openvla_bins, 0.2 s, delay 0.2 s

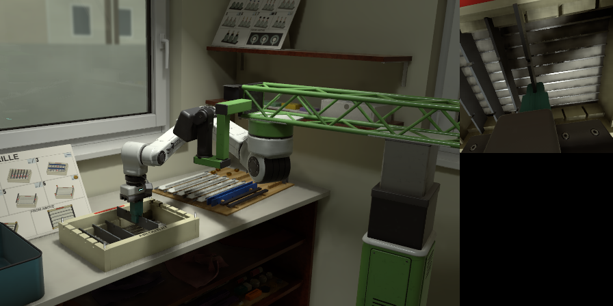R -312 219 1570, -3 97 24, 67 -16 72, 3. Base. Camera 678, 3 -97 -25

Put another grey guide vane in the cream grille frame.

128 136 130 128 128 128 1 128 128 128
